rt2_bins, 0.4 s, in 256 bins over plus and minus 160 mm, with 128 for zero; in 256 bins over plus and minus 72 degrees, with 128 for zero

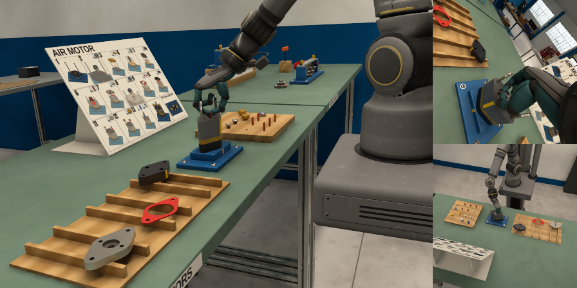R 447 -19 100, 7 2 -100, 82 57 7, 0, tips 15 32 90, 16 44 92, 6 37 56. Base. Camera 50 783 306, 41 -86 -29, -91 -42 -5

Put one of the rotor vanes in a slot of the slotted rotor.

0 128 128 127 128 128 128 255 128 127 129 128 128 128 128 128 130 128 128 128
